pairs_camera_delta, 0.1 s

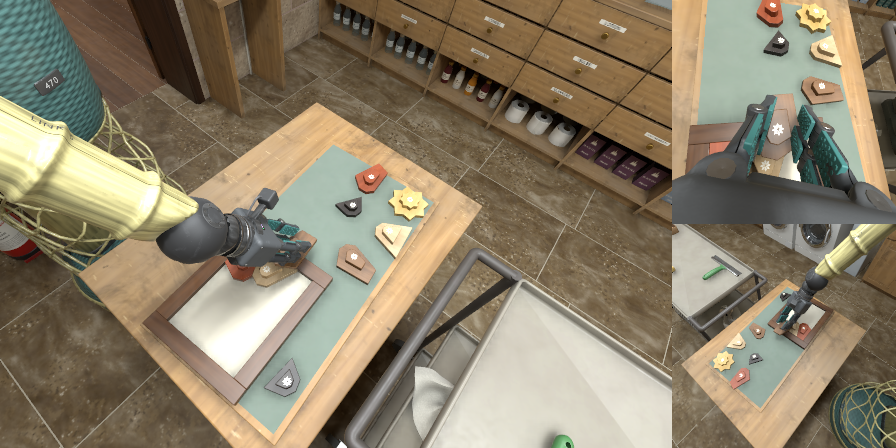R -86 37 643, 44 12 89, 58 72 -38, 31. Camera 676, 7 -52 -85

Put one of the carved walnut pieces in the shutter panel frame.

position x=-7 y=+41 z=-21 rotation rx=-0.1 ry=+1.0 rz=+1.7 grip=-9
